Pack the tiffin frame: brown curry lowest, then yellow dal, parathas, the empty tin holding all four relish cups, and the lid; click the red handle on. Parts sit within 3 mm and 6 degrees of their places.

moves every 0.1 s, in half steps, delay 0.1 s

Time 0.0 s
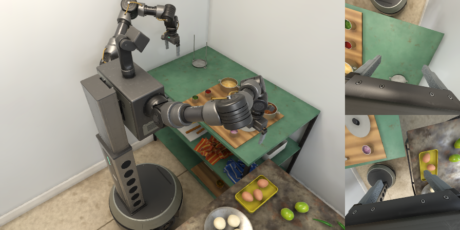C544 R582731453500600500561500421110e545646406 L490728644500600500439500579110e429647637

hold
R500496500 L500496500
R500490500e500490500 L500490500e500490500
R500478500e500478500 L500478500e500478500
R500468500e502466499 L500468500e500466500
R499458498e500458500 L499458498e500458500
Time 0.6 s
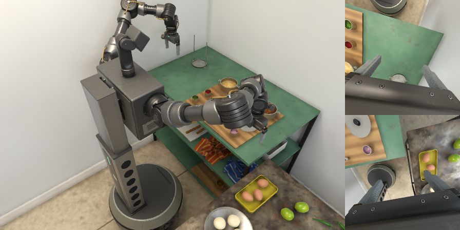C544 R583729453500600500561500421110e545644406 L490726644500600500439500579110e429645637

R499448498e497452500 L499448498e499452498
R500442500e496448501 L500442500e500450497
R498446501e498450501 L500446500e500452497
R498452501e500452500 L500452500e500452500
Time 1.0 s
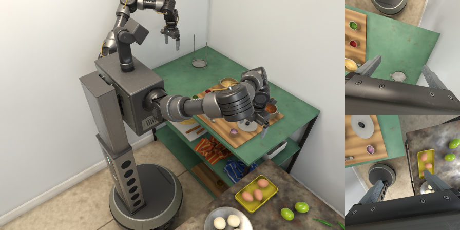C544 R582719453500600500561500421110e544635406 L490716644500600500439500579110e429636637

R500452500e500452500 L500452500e500452500
R500454500e500454500 L498454501e500454500
R500456500e500456500 L500456500e500456500
R500456500e500456500 L500458500e500456500
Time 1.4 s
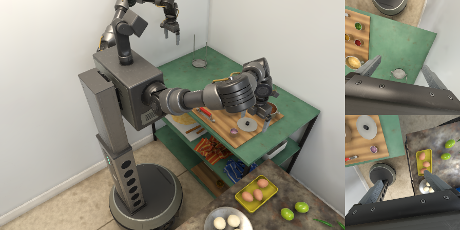C544 R582710453500600500561500421110e544625406 L490706644500600500439500579110e429627636

R500456500e500456500 L500456500e500456500
R500456500e500456500 L500456500e500456500
R500456500e500456500 L500454500e500456500
R500456500e500456500 L500456500e500456500
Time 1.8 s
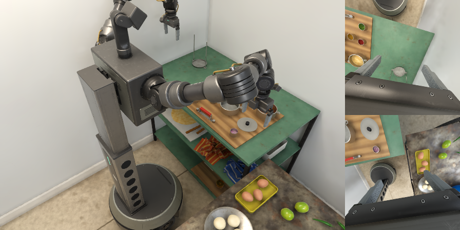C544 R582701453500600500561500421110e544617406 L490698644500600500439500579110e429618636

R500458500e502456499 L500458500e500456500
R499456498e502456499 L498458501e498456501
R500452500e500454500 L500452500e500454500
R498452501e500454500 L500452500e500454500
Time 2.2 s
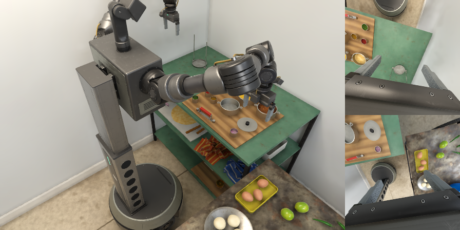C544 R582693453500600500561500421110e544608406 L490689644500600500439500579110e429610636

R498454501e500454500 L499454498e500454500
R499456498e500454500 L499456498e500454500
R500456500e500454500 L500456500e500456500
R500454500e500454500 L500454500e500454500
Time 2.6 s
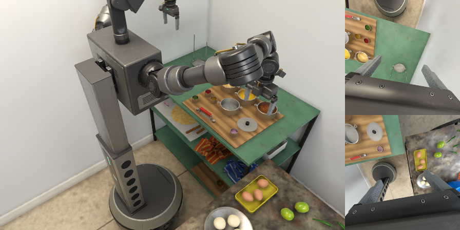C544 R582684453500600500561500421110e544599406 L490680644500600500439500579110e429601636

R500458500e502456499 L500458500e500456503
R500466500e506462498 L500466500e501460504
R500478500e504474499 L500478500e501472504
hold
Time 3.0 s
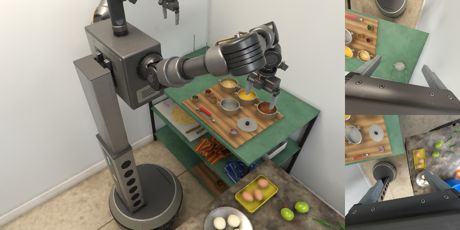C544 R582676453500600500561500421110e545591406 L490672644500600500439500579110e429592637

hold
R500498500
hold
hold
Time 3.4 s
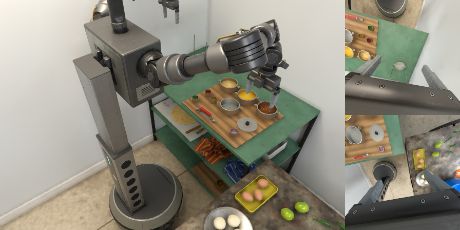C544 R583675453500600500561500421110e545589406 L490671644500600500439500579110e429591637

hold
B504500500
B515500500
B531500500
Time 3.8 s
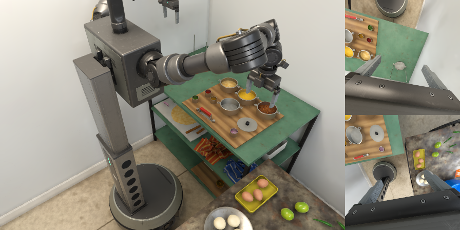C544 R583674453500600500561500421110e545589406 L490671644500600500439500579110e430591637

B543500499
B546500499
B539500499
B524500500
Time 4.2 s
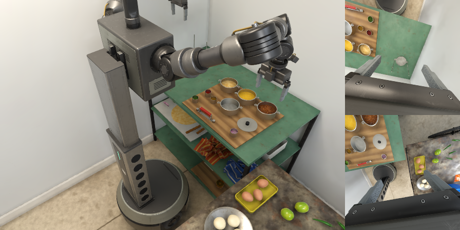C544 R598675465500600500561500421110e558589416 L506672656500600500439500579110e442591647

B508500498
B500500493
B498500485
B499500476
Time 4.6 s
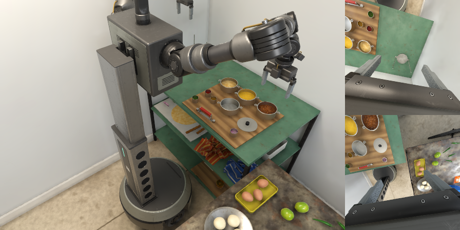C544 R601675466499600499560500420110e561590417 L512672659499600499440500580110e447590651

R498500494 B499500467
R518508509 B500500459
L527516516 B501500452
R514504507 B502500445
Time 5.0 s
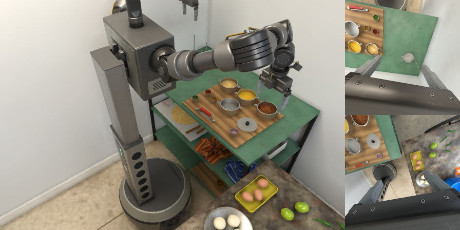C544 R593674448500600500551500414110e552589408 L524671649500600500449500586110e461591650

L496494495 B501500439
L487488488 B499500433
R485496489 B499500428
B499500423
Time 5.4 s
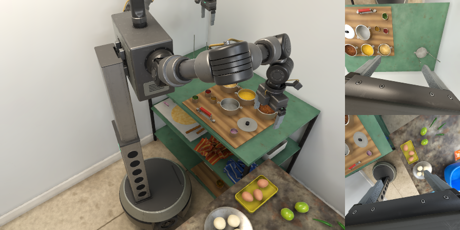C544 R579674422500600500535500406110e533589391 L549671633500600500465500594110e486591645

B500500420
B500500418
B501500416
R495498497 L495496497 B500500416
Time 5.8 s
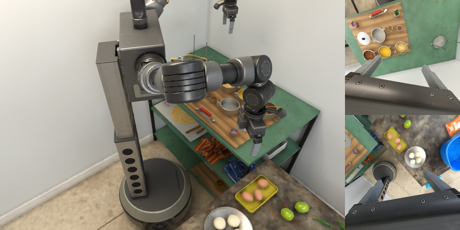C544 R555675394500600500511500401110e502589374 L576672606500600500489500599110e516591633

B500500416
B500500417
B500500418
L503502503 B500500423
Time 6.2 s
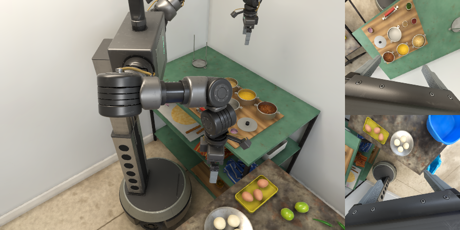C544 R521675371500600500487500401110e466589365 L594671570500600500514500599110e544591612

B500500426
B500500430
B500500435
B500500442
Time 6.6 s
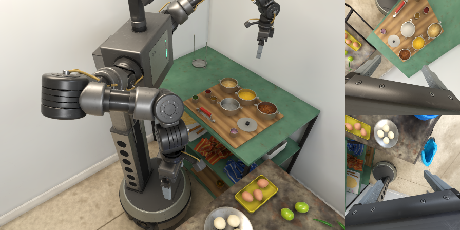C544 R490674358500600500466500406110e434589365 L604671538500600500534500594110e563591588

R501500502 B500500449
L501500504 B500500457
B500500464
B500500472
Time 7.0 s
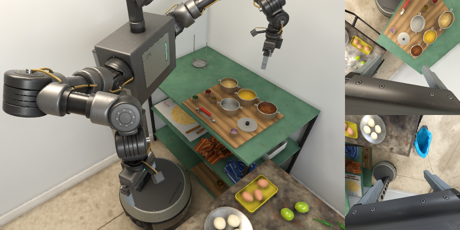C544 R467675354500600500452500412110e411589369 L606671515500600500548500588110e574591569

R501498502 L501500504 B500500480
L500500503 B500500489
R503500500
hold
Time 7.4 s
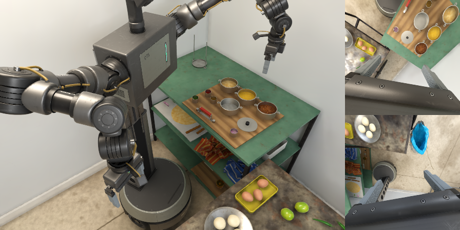C544 R459675353500600500448500415110e402589371 L606671507500600500552500585110e577591561

hold
hold
hold
hold
